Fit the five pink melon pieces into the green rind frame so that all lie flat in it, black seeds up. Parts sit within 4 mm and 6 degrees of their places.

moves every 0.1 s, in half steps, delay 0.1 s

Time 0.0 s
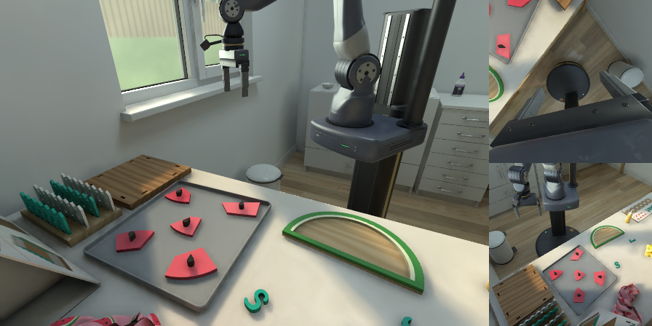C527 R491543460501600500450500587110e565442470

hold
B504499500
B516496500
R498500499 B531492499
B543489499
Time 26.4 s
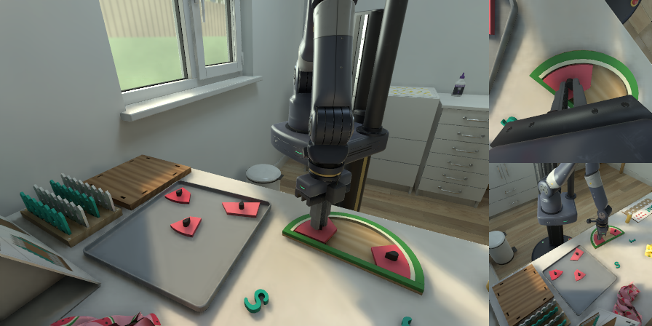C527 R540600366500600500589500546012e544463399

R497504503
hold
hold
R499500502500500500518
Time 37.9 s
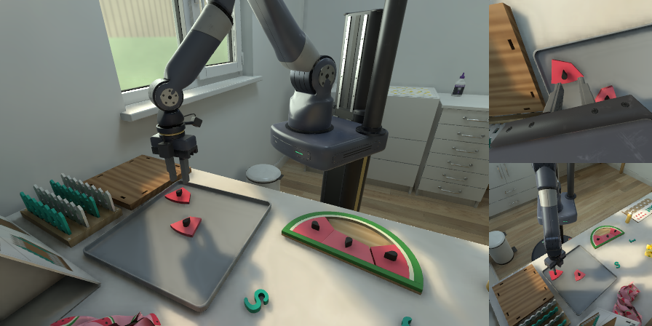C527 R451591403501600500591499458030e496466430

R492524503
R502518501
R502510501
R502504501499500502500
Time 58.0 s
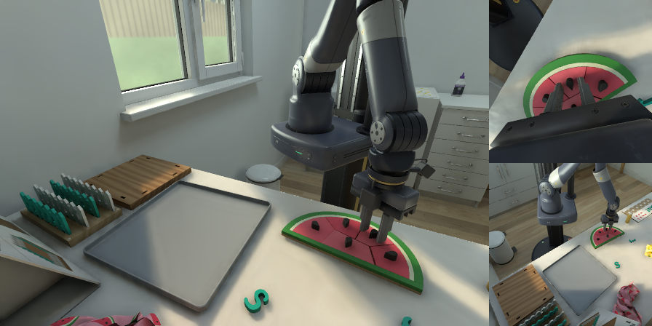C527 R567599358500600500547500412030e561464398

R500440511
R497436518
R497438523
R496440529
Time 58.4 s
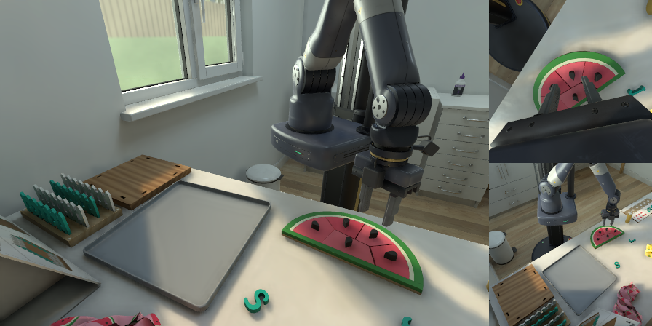C527 R567587361500600499547499412054e560455409

R496438531
R496444531
R496454524
R498468519
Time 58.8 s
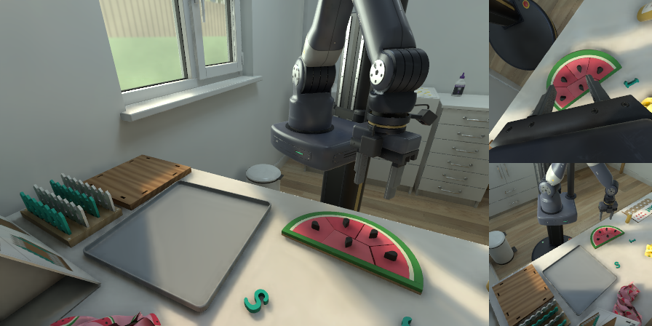C527 R566574367500600499547499412060e559448421

R499484508
hold
hold
hold
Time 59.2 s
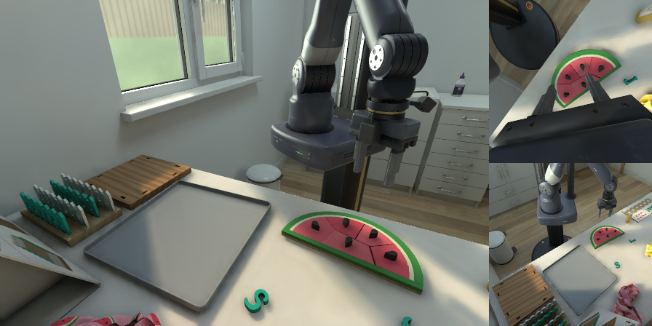C527 R566571368500600499547499412060e558447423

hold
hold
hold
hold
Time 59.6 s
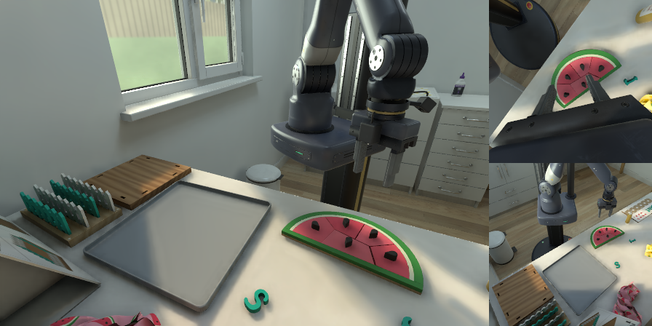C527 R566571368500600499547499412060e558447423

hold
hold
hold
hold
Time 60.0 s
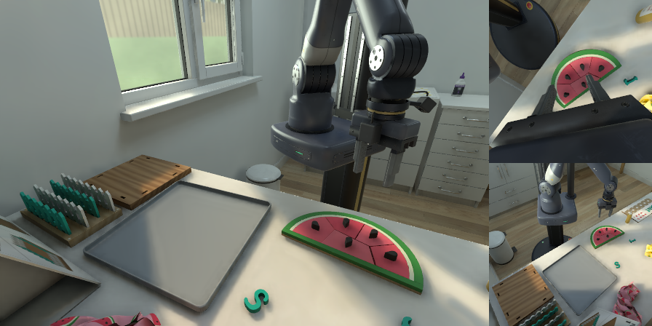C527 R566571368500600499547499412060e558447423

done
